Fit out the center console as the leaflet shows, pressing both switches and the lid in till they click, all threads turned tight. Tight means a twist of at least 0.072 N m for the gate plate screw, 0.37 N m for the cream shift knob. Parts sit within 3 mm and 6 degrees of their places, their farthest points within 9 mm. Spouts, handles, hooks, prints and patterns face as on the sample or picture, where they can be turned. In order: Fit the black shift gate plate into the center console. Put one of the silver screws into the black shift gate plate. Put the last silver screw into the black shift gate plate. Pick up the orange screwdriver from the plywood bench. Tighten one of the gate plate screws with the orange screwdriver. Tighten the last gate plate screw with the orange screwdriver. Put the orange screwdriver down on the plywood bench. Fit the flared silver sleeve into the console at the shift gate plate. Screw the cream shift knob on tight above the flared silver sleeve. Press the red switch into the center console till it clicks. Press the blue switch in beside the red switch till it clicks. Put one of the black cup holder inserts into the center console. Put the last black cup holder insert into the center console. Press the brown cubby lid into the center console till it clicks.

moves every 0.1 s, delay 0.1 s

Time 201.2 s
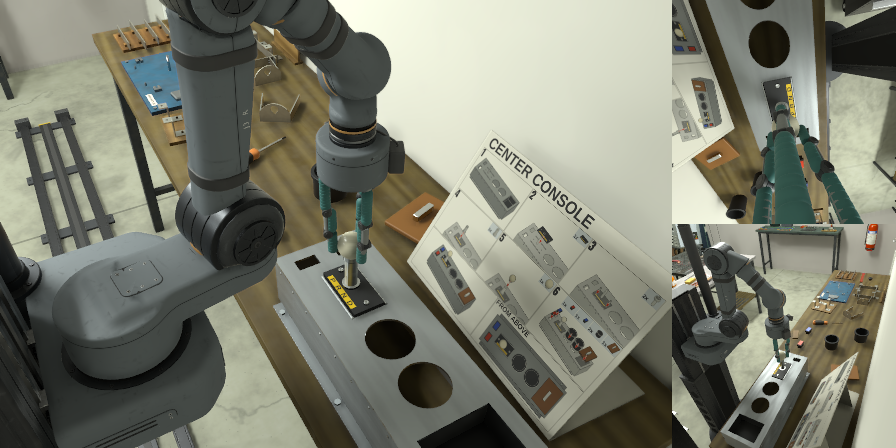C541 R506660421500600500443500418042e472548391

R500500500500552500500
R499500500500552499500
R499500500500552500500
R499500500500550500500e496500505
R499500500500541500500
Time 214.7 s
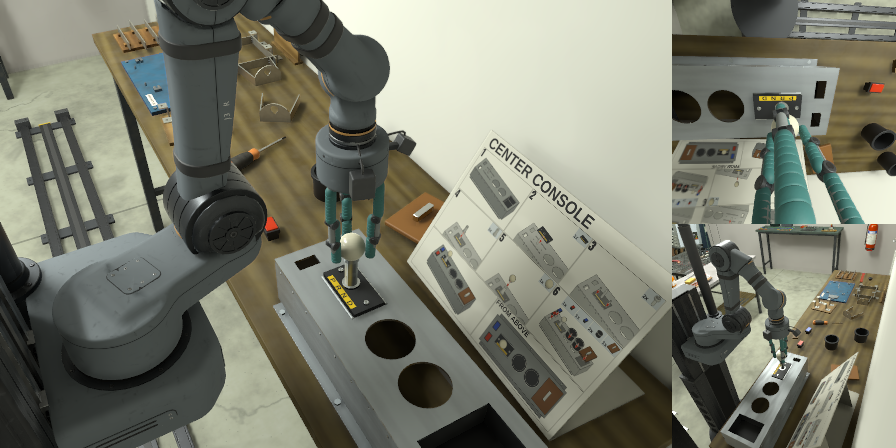C541 R506661421500600500403500526050e468549398

R500500500500453499500
R500500499500449500500
R500500499500448501500
R500500500500448501500
R500500500500448500500
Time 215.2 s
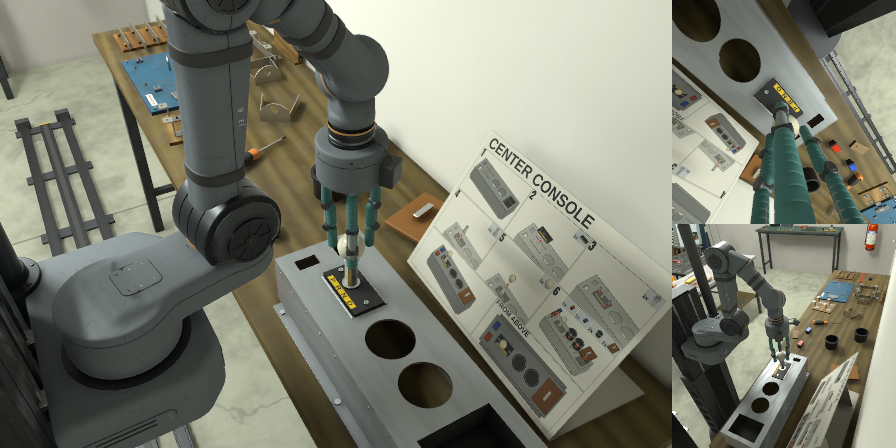C541 R506661421501600500420501440051e471548393

R500500500500447500500
R500500500500448500500
R500500500500448500500
R500500500500448500500
R500500500500449501500
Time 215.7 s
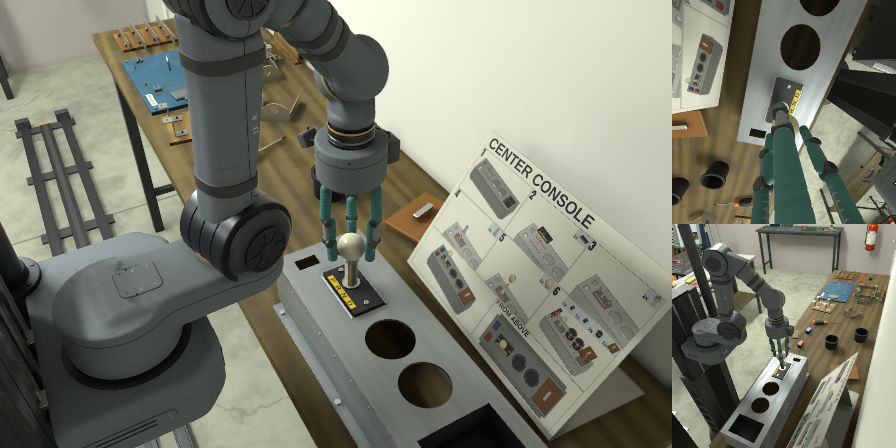C541 R506661421501600500498500400051e475548389

R500500500500449501500
R500500500500448500500
R500500500500447500500
R500500500500448500500
R500500500500448500500
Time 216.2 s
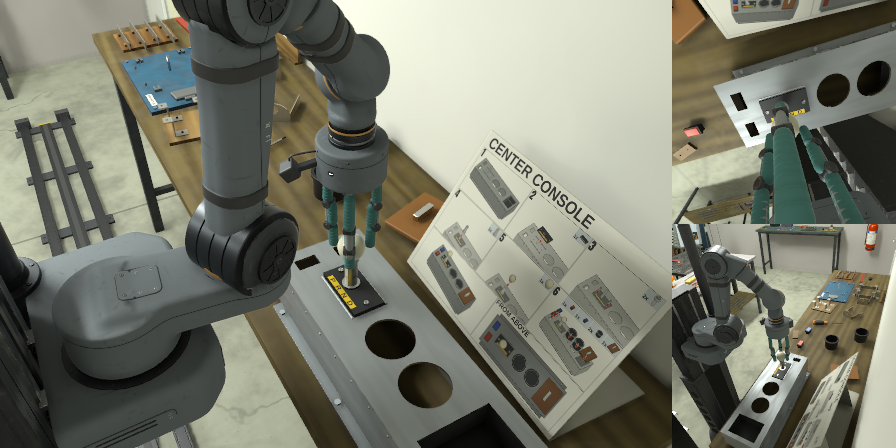C541 R506661421500600500588500452051e478549385

R501500500500448500500
R500500500500449501500
R500500500500448501500
R500500500500447500500
R500500500500448500500
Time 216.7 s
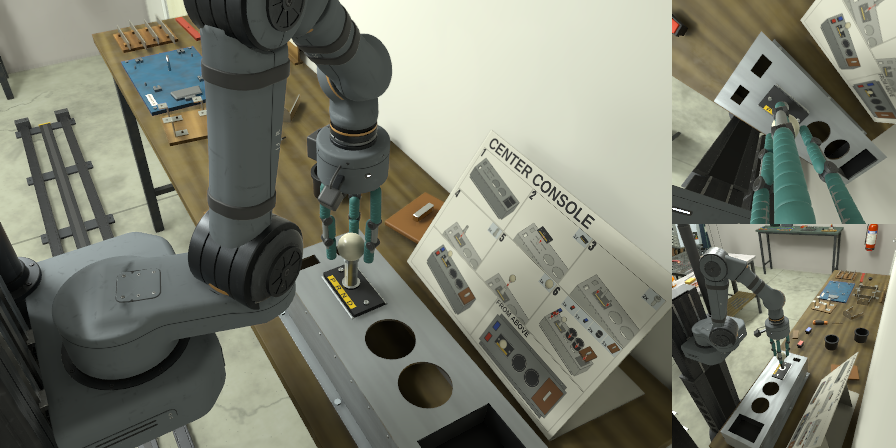C541 R506661421500600500588500548051e482549383

R500500500500448500500
R500500500500448500500
R500500500500448500500
R500500500500449500500
R500500500500450500500
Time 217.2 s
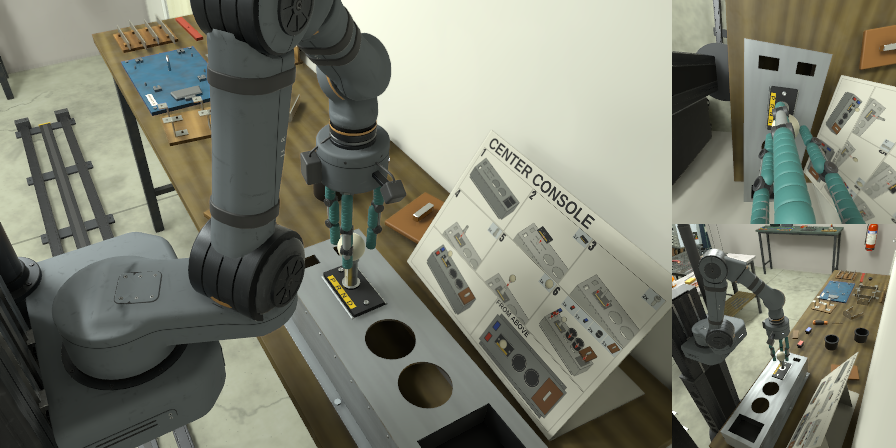C541 R506661421500600500508500600051e483550382

R500500500500459500500
R501500500500470500500
R501500500500484500500
R500500500
hold
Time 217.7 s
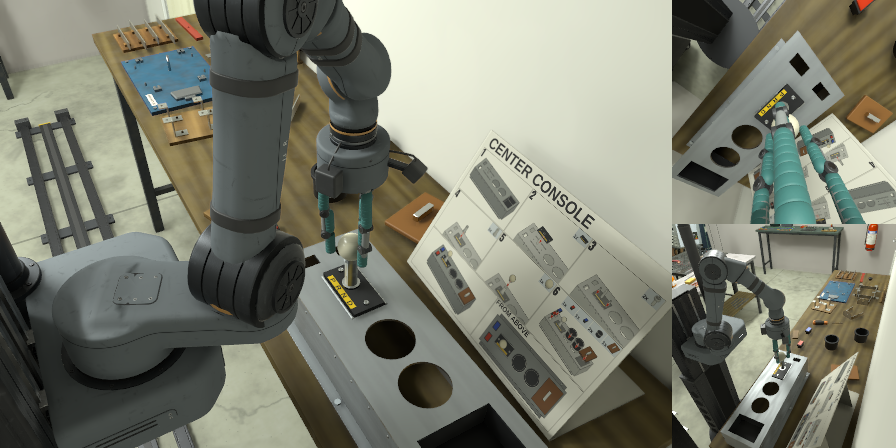C541 R506661421500600499453500588051e484550381

hold
R500500500500511500482
R500500500500524500500
R500500500500537500500
R500500500500547500500
R500500500500551500500
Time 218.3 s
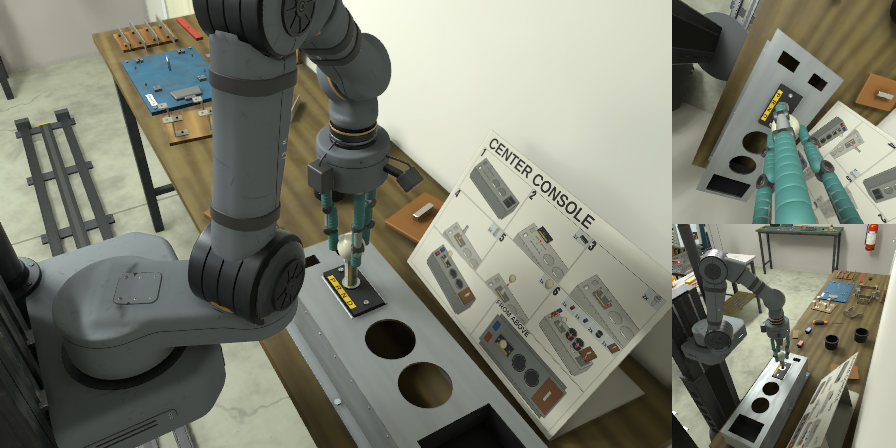C541 R506661421500600500485500599041e484550381

R500500500500553500500
R500500500500553500500
R500500500500552500490
R500500500500552500500
R500500500500552500500
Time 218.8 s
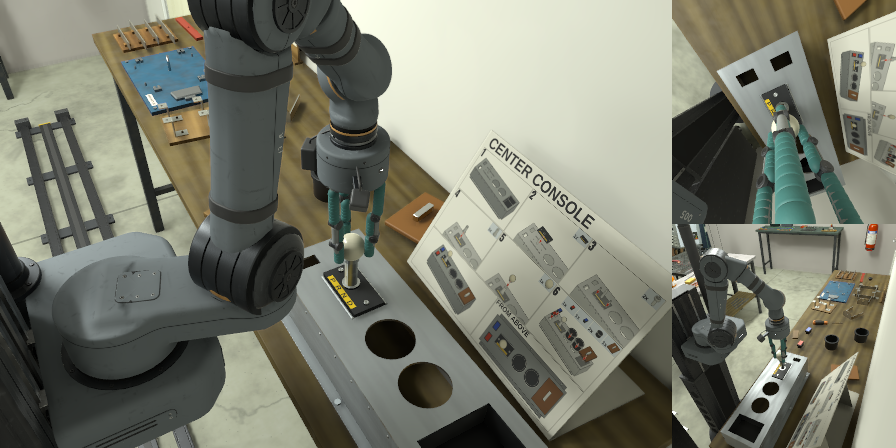C541 R506661421500600500574500567040e483549383

R500500500500552500500
R500500500500552500500
R500500500500553500500
R500500500500552500500
R500500500500552500500
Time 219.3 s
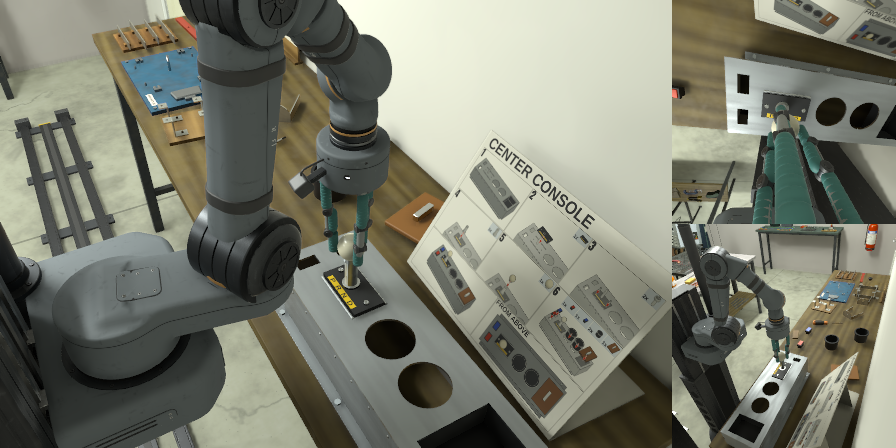C541 R506661421500600500596500474040e480549385

R500500500500552500500
R500500500500552500500
R500500500500552500500
R500500500500552500500
R500500500500551500500
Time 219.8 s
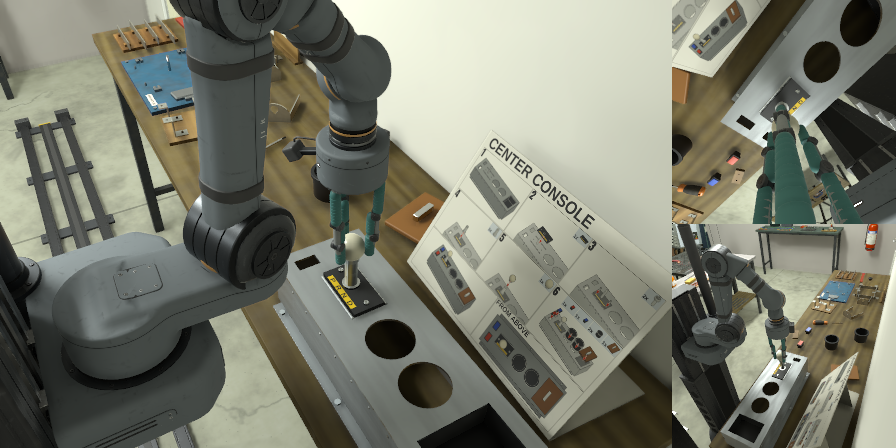C541 R506661421500600500531500405040e477549388

R500500500500542500500
R500500500500532500500
R500500500500528500500
R500500500500527500500
R500500500500527500500
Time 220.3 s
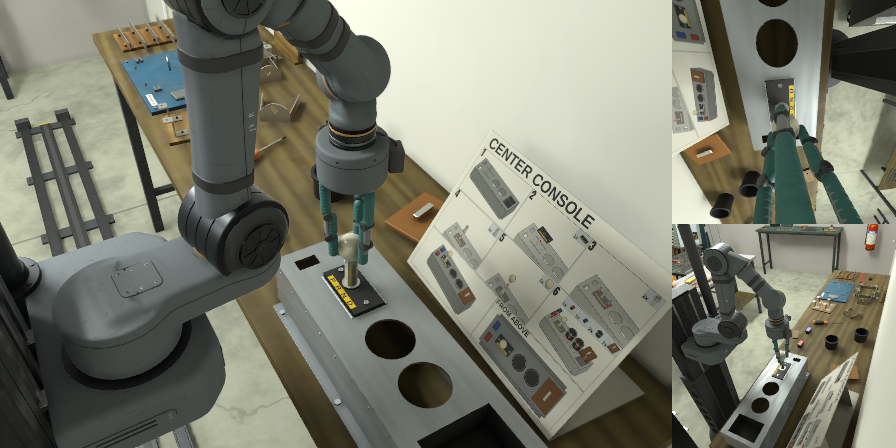C541 R506661421500600500457500410040e474548391

R500500500500527500500
R500500500500527500500
R500500500500527500500
R500500500500527500500
R499500500500527500500
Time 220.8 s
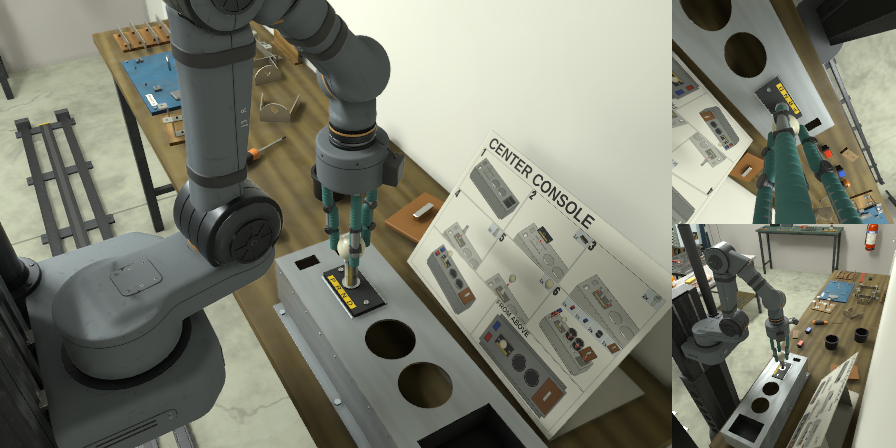C541 R506661421500600500419500442040e472548393

R500500500500495500500
hold
hold
hold
hold
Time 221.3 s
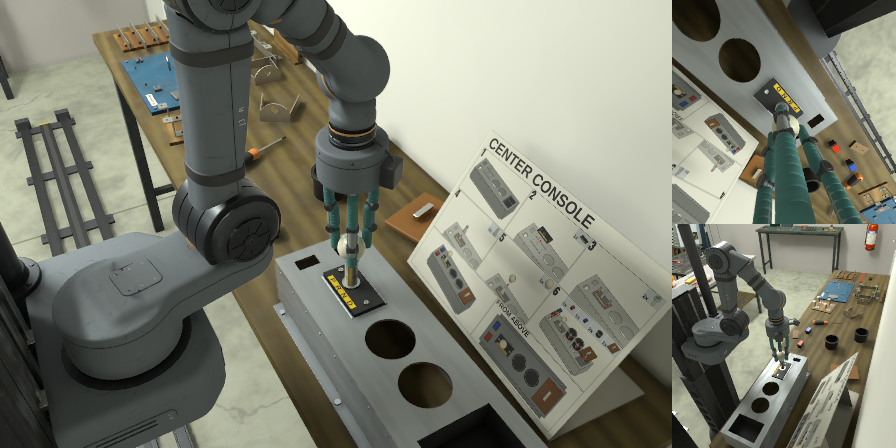C541 R506661421500600500415500448040e471548393

R500500500500501500500
R500500500500504500500
R500500500500507500500
R500500500500509500500
R500500500500507500500
hold
